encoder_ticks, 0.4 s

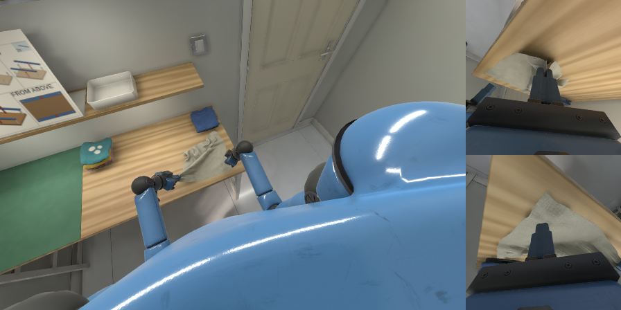R joints 2 -4 102 18 -81 -46, 477 -166 52, 30 29 -91, -68 73 0, 0. L joints -1 -4 107 25 -82 -50, 479 118 87, 32 -42 -85, 79 61 0, 3. Torso joints 767. Base. Camera 90 -27 856, 45 -20 -87, -41 -91 0
2076,2000,3212,2249,1129,1527,0,2039,1998,3260,2328,1116,1475,3,767,0,0,2048

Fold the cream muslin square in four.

2039,2014,3209,2185,1078,1584,19,2039,1998,3260,2328,1116,1474,5,767,0,0,2048
